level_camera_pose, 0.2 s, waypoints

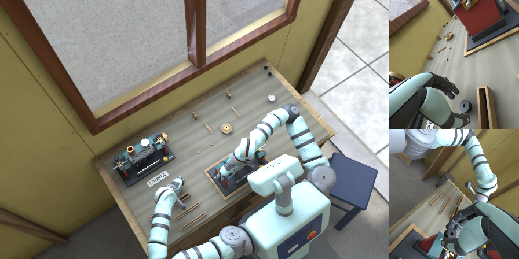R 100 1442 470, 1 100 0, -87 1 -49, 15, tips 13 24 104, 20 51 105, 5 53 105. L -112 1565 451, 0 100 0, -31 0 -95, 38, tips 13 -14 104, 20 -65 105, 6 -65 105. Base. Camera 1609, -2 90 44, 100 3 0
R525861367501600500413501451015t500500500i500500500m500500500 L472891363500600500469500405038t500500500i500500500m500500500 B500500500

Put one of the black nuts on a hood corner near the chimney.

R525861368501600500413501451001t500509498i499496499m500495498 Lt500499500i500501500m500501500
